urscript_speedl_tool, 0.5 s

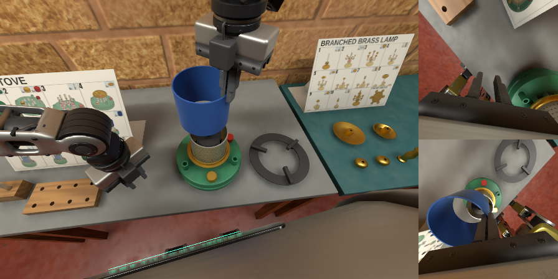R 37 211 255, 0 100 1, 84 0 -54, 2. L -192 410 153, 0 100 0, 64 0 77, 26. Base. Head -14 55. Camera 521, 0 82 57, 100 0 0

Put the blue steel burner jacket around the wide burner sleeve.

speedl(in_tool([-0.025, 0.042, 0.021, 0.00, 0.00, 0.00]), a=5) # right
rq_move(254) # right
speedl(in_tool([0.000, 0.000, 0.000, 0.00, 0.00, 0.00]), a=5) # left
rq_move(196) # left
set_base([0.000, 0.000, 0.000])
set_head([0.00, 0.00])
